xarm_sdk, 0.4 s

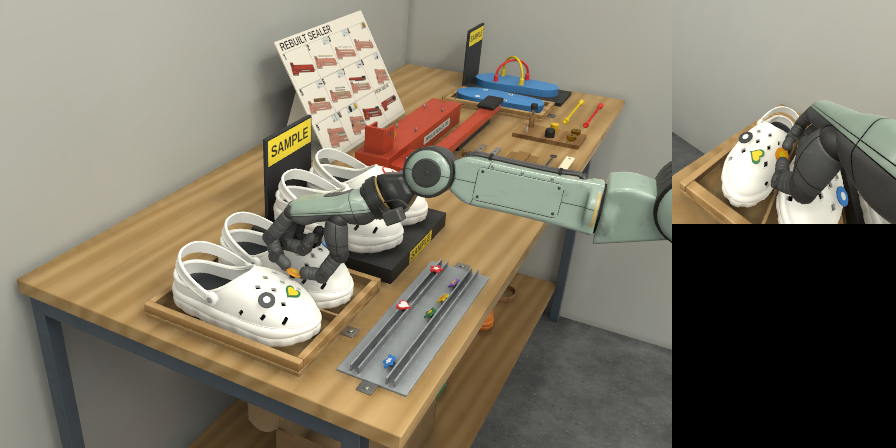R 677 256 63, 21 33 -92, 92 26 30, 6, tips 22 37 129, 24 71 131, 8 53 82, -13 50 73. Base. Camera 76 963 644, 52 -71 -47, -80 -60 2
arm.set_servo_cartesian([676.5, 256.0, 62.9, 162.0, -14.5, 110.3])
arm.set_gripper_position(43)
arm.move_thumb(22.1, 36.9, 129.2)
arm.move_index(24.1, 70.6, 131.1)
arm.move_middle(8.4, 53.0, 81.8)
arm.move_ring(-13.2, 50.0, 72.8)
base.move(0.0, 0.0, 0.0)

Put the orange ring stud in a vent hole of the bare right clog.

arm.set_servo_cartesian([677.8, 258.0, 58.3, 162.1, -14.4, 110.3])
arm.set_gripper_position(0)
arm.move_thumb(22.7, 40.2, 127.9)
arm.move_index(25.1, 67.0, 129.6)
arm.move_middle(8.4, 52.8, 81.2)
arm.move_ring(-13.2, 50.3, 72.4)
